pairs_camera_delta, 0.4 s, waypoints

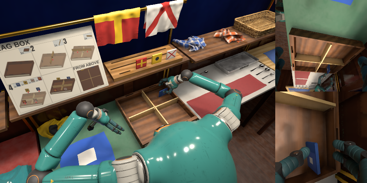R 185 -26 1284, -52 32 79, -39 -91 11, 39, tips 0 -29 146, 12 28 147, -12 28 147. L -134 157 922, 35 35 87, -65 -58 49, 126, tips 0 75 145, 12 -74 147, -12 -74 147. Base. Camera 1795, 2 -70 -71

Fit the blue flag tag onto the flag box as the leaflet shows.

R: position x=+44 y=-13 z=+26 rotation rx=-17.2 ry=-20.3 rz=+1.8 grip=-1 thumb thumb_x=+0 thumb_y=+0 thumb_z=+0 index index_x=+0 index_y=+0 index_z=+0 middle middle_x=+0 middle_y=+0 middle_z=+0 | L: position x=+0 y=+0 z=+0 index index_x=+0 index_y=+0 index_z=+0 middle middle_x=+0 middle_y=+0 middle_z=+0 | base forward=+0 left=+0 turn_left=+0.0
